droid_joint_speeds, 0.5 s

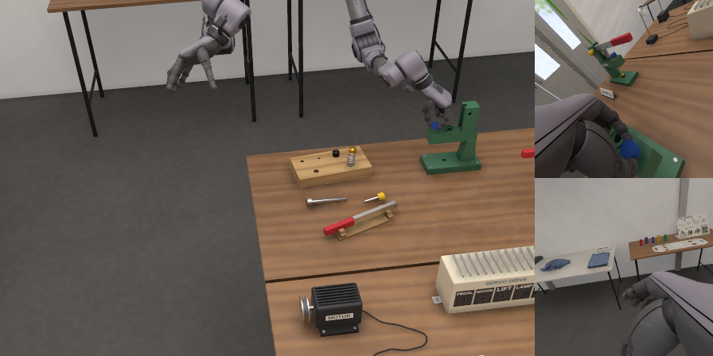R joints 60 0 81 136 103 -82, 722 -308 498, 69 -13 -71, -27 -96 -9, 96, tips 15 -12 123, 26 105 124, 5 106 125, -16 106 122, -40 102 103. L joints 19 13 87 -20 -87 59, 533 447 176, -1 0 -100, -45 -89 0, 9, tips 15 -30 124, 22 -64 125, 5 -44 73, -11 -40 65, -27 -38 59. Torso joints 570. Base. Camera 2187 -235 1330, -78 6 -62, 11 99 -4

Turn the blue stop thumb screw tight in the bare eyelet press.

[0.00, 0.00, 0.00, 0.00, 0.00, 0.00, 0.00, 0.000, 0.000, 0.000, 0.000, 0.000, 0.000, 0.000, 0.000, 0.000, 0.000, 0.000, 0.000, 0.000, 0.000, 0.000, -0.23, 0.67, 0.24, 1.80, 0.58, -1.95, 1.00, 0.001, -0.011, -0.004, -0.002, 0.011, -0.005, 0.000, 0.000, -0.009, 0.000, 0.000, -0.009, 0.000, 0.000, -0.006, 0.000, 0.000, 0.000, 0.000]
